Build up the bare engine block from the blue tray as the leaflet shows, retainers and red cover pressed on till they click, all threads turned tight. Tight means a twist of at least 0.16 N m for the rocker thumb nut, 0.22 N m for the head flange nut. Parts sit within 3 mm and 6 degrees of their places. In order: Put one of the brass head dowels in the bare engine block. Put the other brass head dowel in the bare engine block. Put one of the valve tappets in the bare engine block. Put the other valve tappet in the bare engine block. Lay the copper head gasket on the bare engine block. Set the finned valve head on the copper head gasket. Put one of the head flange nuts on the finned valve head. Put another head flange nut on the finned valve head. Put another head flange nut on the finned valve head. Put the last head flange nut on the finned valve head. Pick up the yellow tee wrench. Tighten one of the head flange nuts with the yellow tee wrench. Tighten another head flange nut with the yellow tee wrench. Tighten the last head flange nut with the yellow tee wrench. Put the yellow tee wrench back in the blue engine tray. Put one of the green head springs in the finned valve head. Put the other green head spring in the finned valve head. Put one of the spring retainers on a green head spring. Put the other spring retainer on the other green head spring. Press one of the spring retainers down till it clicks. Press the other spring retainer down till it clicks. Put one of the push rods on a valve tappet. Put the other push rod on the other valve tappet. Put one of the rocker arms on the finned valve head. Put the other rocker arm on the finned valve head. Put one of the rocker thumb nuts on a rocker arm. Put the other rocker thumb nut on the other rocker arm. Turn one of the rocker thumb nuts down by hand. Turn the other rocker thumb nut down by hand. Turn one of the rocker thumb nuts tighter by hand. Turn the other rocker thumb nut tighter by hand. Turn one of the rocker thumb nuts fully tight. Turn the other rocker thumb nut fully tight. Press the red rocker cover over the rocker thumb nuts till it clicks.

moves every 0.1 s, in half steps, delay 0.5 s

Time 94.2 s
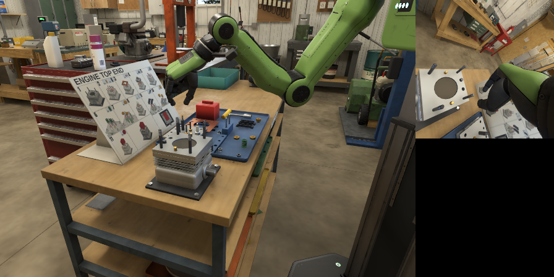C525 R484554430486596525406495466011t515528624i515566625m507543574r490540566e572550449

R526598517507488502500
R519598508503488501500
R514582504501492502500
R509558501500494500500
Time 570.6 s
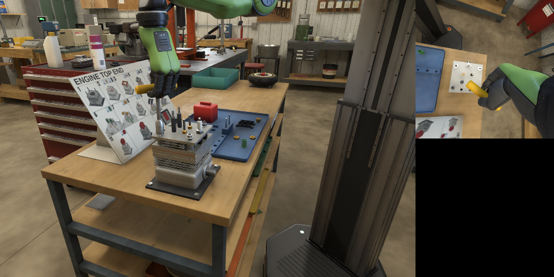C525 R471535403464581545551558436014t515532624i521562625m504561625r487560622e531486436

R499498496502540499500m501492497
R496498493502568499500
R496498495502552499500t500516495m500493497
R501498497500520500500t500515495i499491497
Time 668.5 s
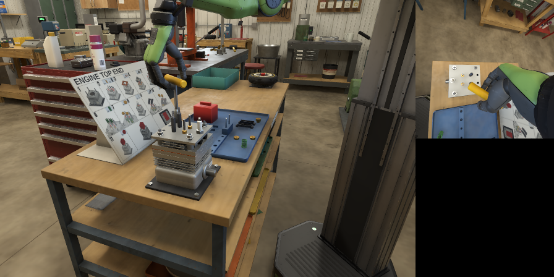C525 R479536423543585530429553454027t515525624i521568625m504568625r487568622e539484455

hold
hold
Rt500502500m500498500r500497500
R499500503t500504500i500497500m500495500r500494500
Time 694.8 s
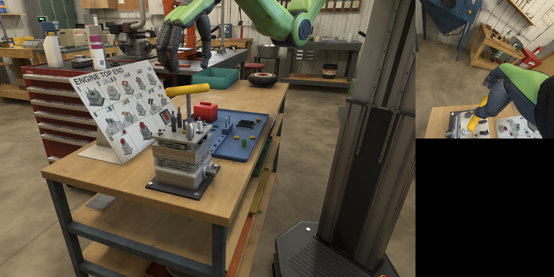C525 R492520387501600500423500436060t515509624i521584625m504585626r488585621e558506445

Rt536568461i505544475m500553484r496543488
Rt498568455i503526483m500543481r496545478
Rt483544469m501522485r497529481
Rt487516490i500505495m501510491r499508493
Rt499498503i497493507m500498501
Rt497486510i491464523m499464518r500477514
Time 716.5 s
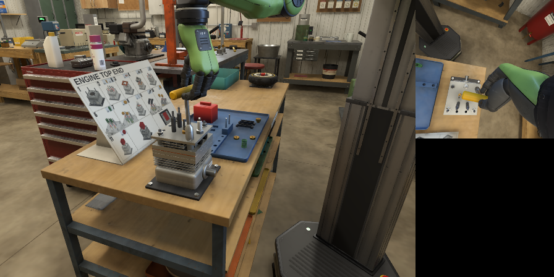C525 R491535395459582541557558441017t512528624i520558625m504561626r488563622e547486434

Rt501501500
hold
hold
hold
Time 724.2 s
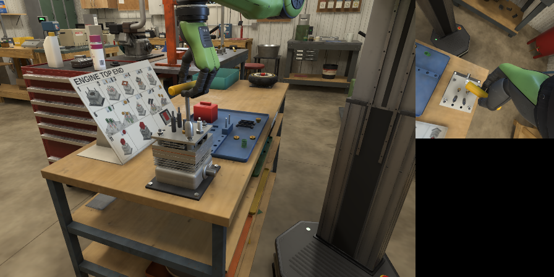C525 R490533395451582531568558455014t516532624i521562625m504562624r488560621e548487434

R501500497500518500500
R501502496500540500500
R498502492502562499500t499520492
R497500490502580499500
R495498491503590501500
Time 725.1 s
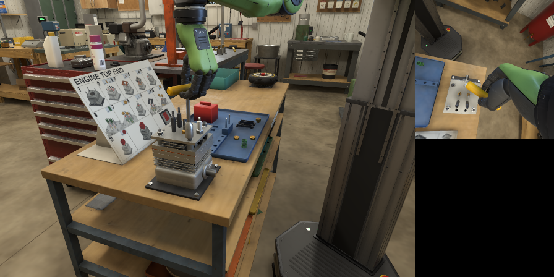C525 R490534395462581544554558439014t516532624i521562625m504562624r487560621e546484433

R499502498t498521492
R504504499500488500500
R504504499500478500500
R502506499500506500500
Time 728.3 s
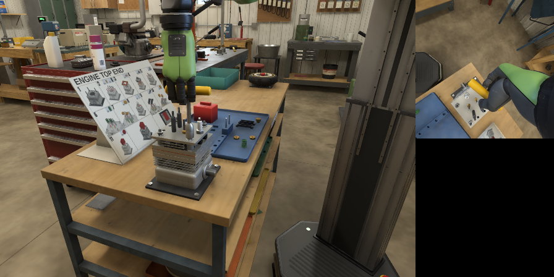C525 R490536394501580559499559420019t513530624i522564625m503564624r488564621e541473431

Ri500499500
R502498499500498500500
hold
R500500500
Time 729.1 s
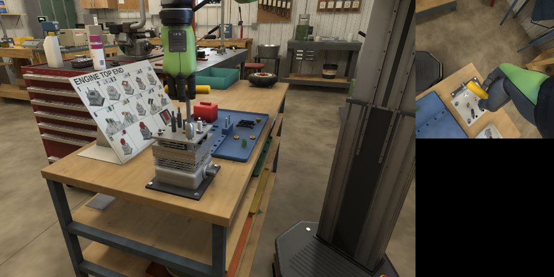C525 R490534394499581559502559419020t513530624i522564625m503565624r488564621e541474431

hold
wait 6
R500498500500502500500t502504500i499496500m501497501r500497501
R499496498500504500500
Rt501499500i499501500m501497501
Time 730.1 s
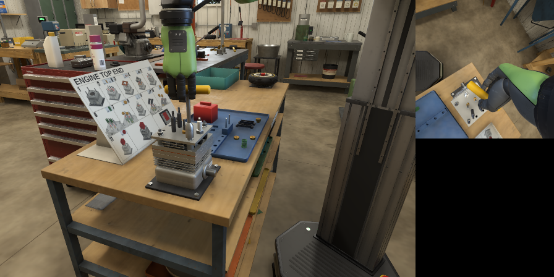C525 R490534394499581559502559419020t513530624i522564625m503565624r488564621e541474431

Rt501504499i500497499m500501500r500497500
Rt501514495i500492497m500498498
Rt502523492i499487496m500495497
Rt502523491i499486495r500496498
Rt502522492m500495498r500495498
Ri500485495m500494498
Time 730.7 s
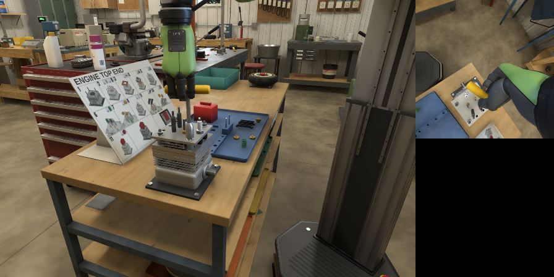C525 R490534394500580559501559420018t515530624i521564626m504563625r488562622e541473431

Rt501521492r500497499
hold
hold
R501496502
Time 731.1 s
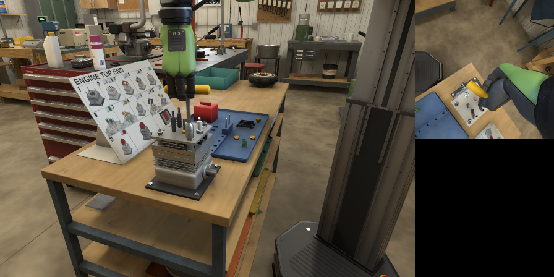C525 R490534394500581559501559419014t515533623i521563625m504562624r488560621e541473431

R501496502500498500500
R504496507497488503500
R512498511494476508500
R517500513492470509500
R518500515492464513500
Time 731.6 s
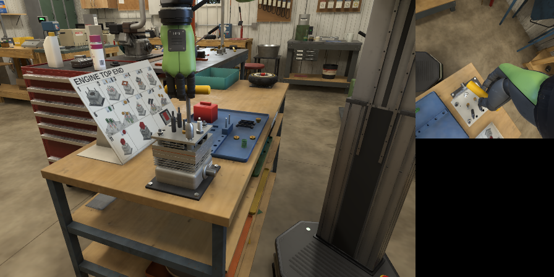C525 R490534394500581559501559419014t515533623i521563625m504562625r487560621e541473431

R518500517492460515500
R515502514495470510500t500521492m501495498r501496499
hold
R498502501
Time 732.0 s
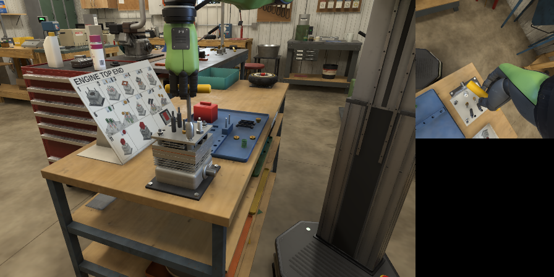C525 R491534395493582557506557418014t515533623i521563625m504562625r487560621e544482433

hold
R498502501
R497502499
R496502499
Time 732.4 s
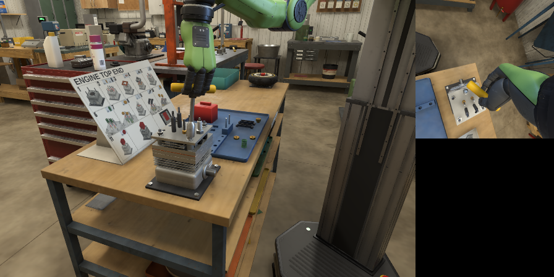C525 R494534398472583547522554419014t515533623i521563625m504562625r487559621e552496438

R495504497500502500500
R492504494501510497500
R491502492504522492500t499522491
R489502491505528490500
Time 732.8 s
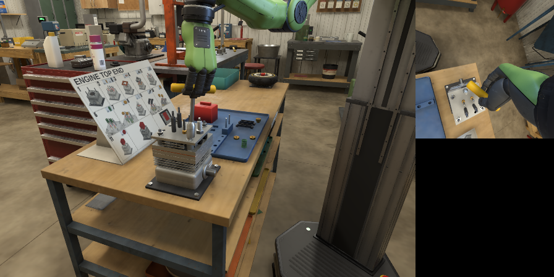C525 R494534398472583547523554419014t515533623i522563625m505562625r488559621e552495438

R488504489505528490500
R489504491506528492500
R491504490506528492500
R491504490506528492500
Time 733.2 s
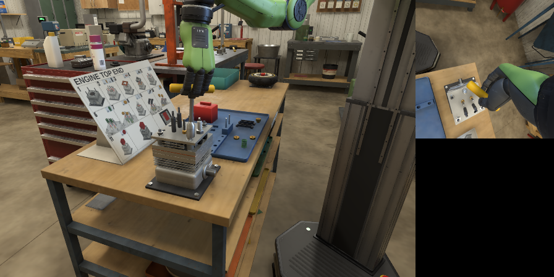C525 R492534397475583549519554418014t515533624i522562625m505562624r488559621e549492437

R491504490506528494500
R494504494505528496500
R497504499502524499500
R502504499500502500500
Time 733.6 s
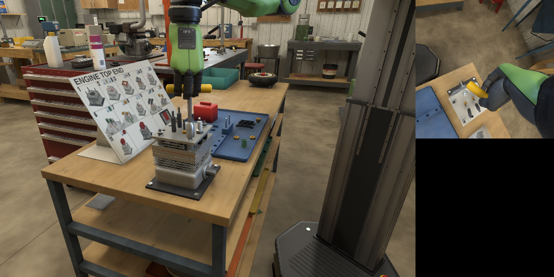C525 R491534395492582556505557418014t514532623i522562625m505561624r488559621e544481433

R504504501500480500500
R507504502500464500500
R507504502500462500500i499488496m500497499
R504504501500488500500
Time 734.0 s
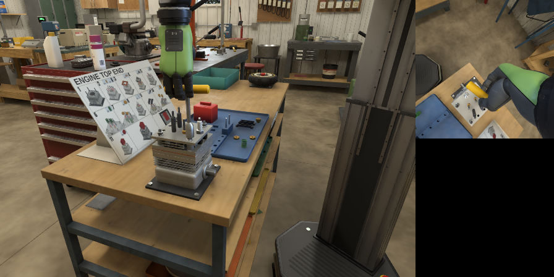C525 R490534394506580559493560420014t514532623i521561625m505561624r488559621e539469431

R499502498502518499500
hold
R500498500500504500500
hold
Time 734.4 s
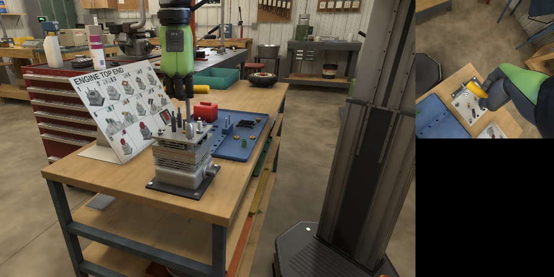C525 R490534394498581559503559419014t514532623i521562625m505561624r488559621e541474431

R501498502500498500500
hold
hold
hold
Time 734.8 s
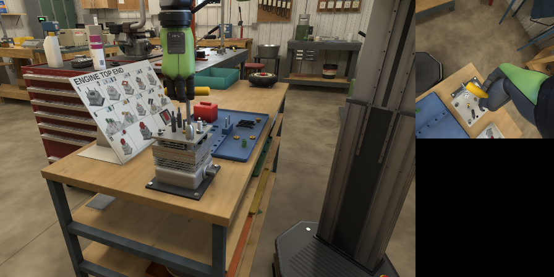C525 R490535394502580560500560420015t514532623i521562625m504562625r488560621e540471431

hold
hold
hold
hold
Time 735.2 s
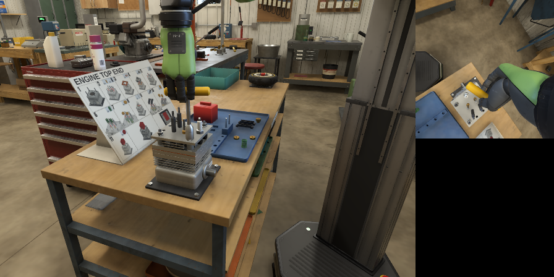C525 R490535394500580559501559420015t514532623i521562625m504562625r488560621e541473431

R501500502502508499500
R501500502502512499500
R501500502500508500500
R501500502500504500500
R501500502
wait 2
R500502500500500500500t501517495i499490497m500497499r501495498
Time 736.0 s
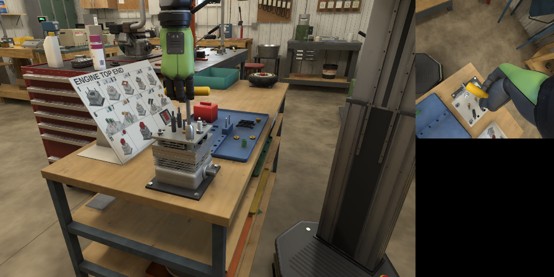C525 R490535394503580560497560420015t513532623i521562625m504562625r488561622e540471431

Rt500506499i500497499m500499500r500498499
Rt500499500i500501500m500501500r500501500
Rt500499499i500503500m500503500r500503500
Rt500498499i500504500m500504500r500504500
Rt500497500i500504500m500504500r500504500
Rm500502500r500503500
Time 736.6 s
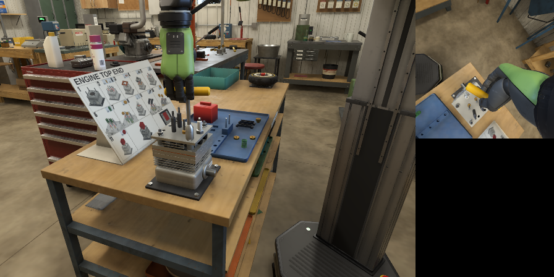C525 R490535394504580559496560420015t513532624i521561625m504562625r488561622e540471431

Rt501497501i500502500m500501500r500504500
Rm500501500
Rt502499500i500501500
R500500500498500501500
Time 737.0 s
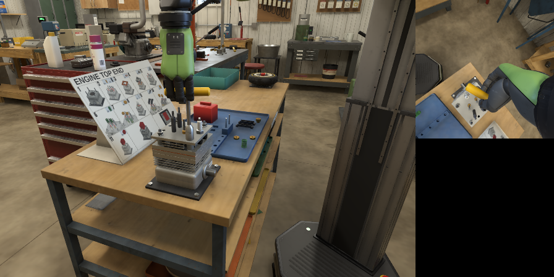C525 R490536394504580560496560420021t513529623i521565625m504566625r488565622e540471431

R500500500494498506500
R505500503489498512500r500499500
R509498503488496514500
R512498505485496518500
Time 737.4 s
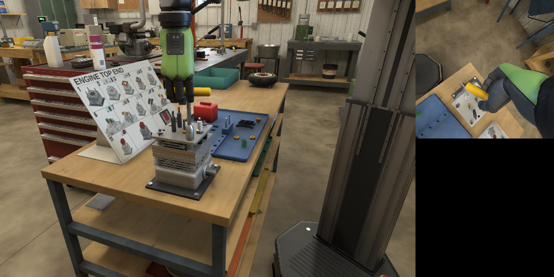C525 R490535394504580560496560420026t513526624i521567625m504567625r488569622e540471431

R512500505480494523500
R514504504479494526500
R514504504478494528500
R510502505482496523500
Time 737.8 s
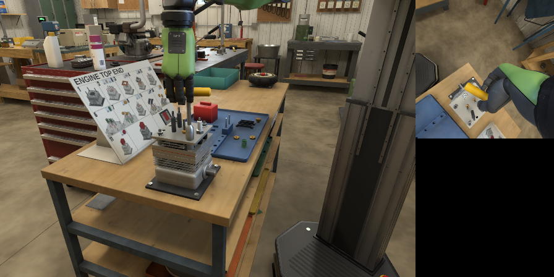C525 R490536394499583556494556417027t515526624i521568625m504568625r488569622e544481434

R506502504491498511500
hold
hold
hold
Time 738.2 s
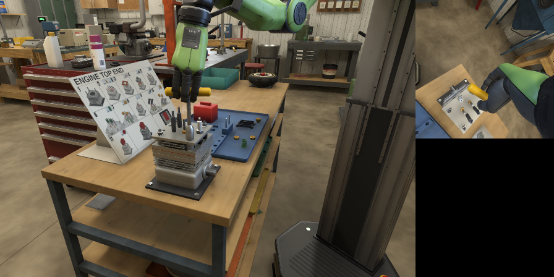C525 R492536394481589542489541409027t515526624i521568625m504568625r488568622e556502442

hold
hold
R498496501499506498500t500506500i500496500m500496500r500495500
R497494499497510497500t500508500
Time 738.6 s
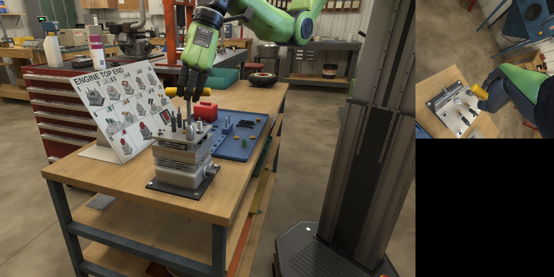C525 R493536395473589536487534407027t515526624i521568625m504568625r488568622e559505444

R497496497499508496500t500503500i500496500m500496500r500495500
R499500498499504498500t500497500i500496500m500501500r500495500
R500500500t500497500i500496500r500499500
Rt501508498i500497499m500498499r500498499
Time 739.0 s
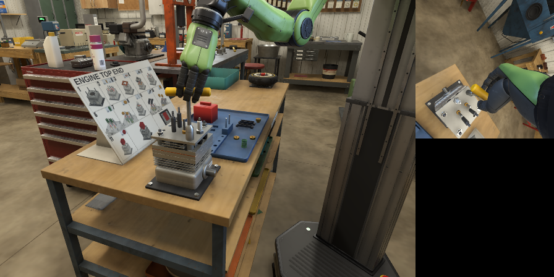C525 R493536395474589536487534407027t515526624i521568625m504568625r488568622e558505444

Rt503528490i499488495m500492497r500495498
Rt506542479i499478490m500487495r501493498
R499498498497508499500t506544475i499475487m500486494r501492497
R499498498495516497500i498474487
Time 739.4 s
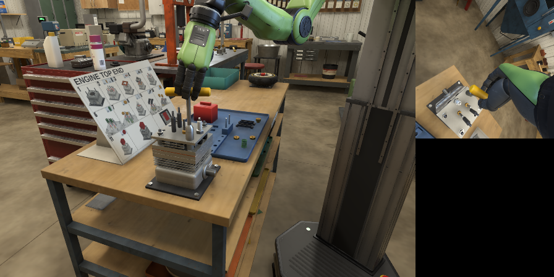C525 R493536394477590537483533407020t515529624i521563625m504565625r488563622e558504443

R497498499494520496500
R497498499494518496500t507542477i499476489
R497498499497512497500t508539479i499477490m501487496r501492497
Rt507537481i500479491m501488496
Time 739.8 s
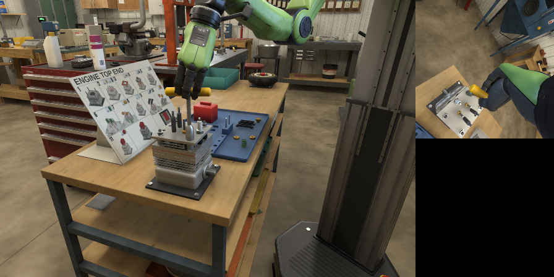C525 R493536394477590536483533407014t515533623i523560625m504563624r488562622e558504443

Rt507535483i498482492m501489496r500493498
Rt506532486i494485493m501491496r500494498
R500498500498504501500t505528489i495487494m501492497
R498498501497510499500t506526490i498487495r501494498
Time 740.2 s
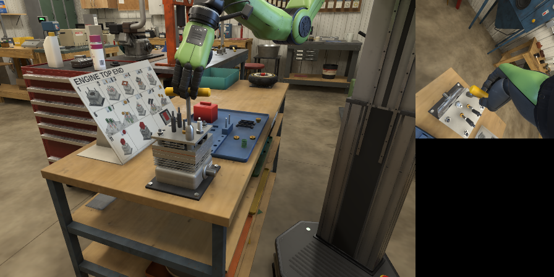C525 R493536394484592535473530409014t513533623i520560624m503563624r488563621e557504443

R497498499495516497500i499488495m500493497r501495498
R496498499492520496500t507526490
R496498501493520498500t507527489
R498498501t508530488i499488495m500492497r500495499
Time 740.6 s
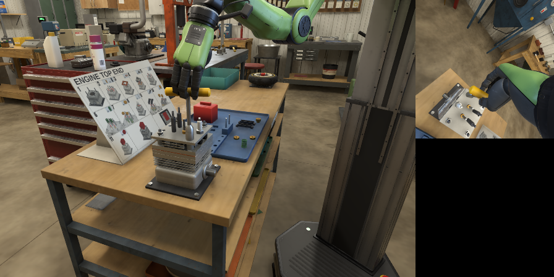C525 R493536394485592535472530409014t513532624i522559625m504563625r487563621e557504443

R498498501499506498500t509531487
Rt509532486i500487495r500494498
R499500503500502500500t510531486m500491496
R499500503
